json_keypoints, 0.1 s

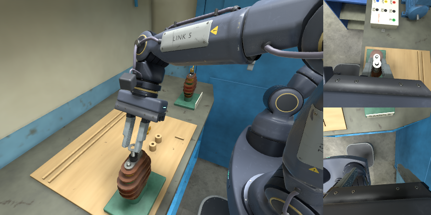R 199 -320 289, 0 0 -100, 0 -100 0, 110. L 429 269 233, 1 50 -87, 100 -2 0, 23. Base. Camera 250 502 534, 34 -76 -56, -91 -42 2
{"right": {"points": [198.9, -320.4, 408.5, 198.8, -255.3, 288.6, 198.7, -385.3, 288.5]}, "left": {"points": [427.2, 209.6, 337.3, 449.9, 268.9, 233.3, 407.2, 270.0, 233.3]}, "base": [0.0, 0.0, 0.000]}

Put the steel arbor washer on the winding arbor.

{"right": {"points": [198.8, -320.3, 408.5, 198.7, -255.3, 288.5, 198.6, -385.3, 288.5]}, "left": {"points": [427.9, 210.9, 335.5, 445.1, 270.5, 231.5, 412.4, 271.0, 231.5]}, "base": [0.1, 0.0, 0.000]}
